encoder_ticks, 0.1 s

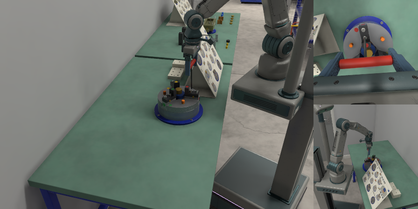R joints -68 17 -15 112 5 51 -146, 310 365 1090, 1 0 -100, -29 96 0, 95. Torso joints 595. Base. Camera -357 1366 1679, 56 -62 -55, -76 -65 -4
1270,2237,1881,3322,2102,2633,389,95,595,0,0,2048

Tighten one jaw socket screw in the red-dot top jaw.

1274,2238,1885,3322,2101,2632,373,85,595,0,0,2048
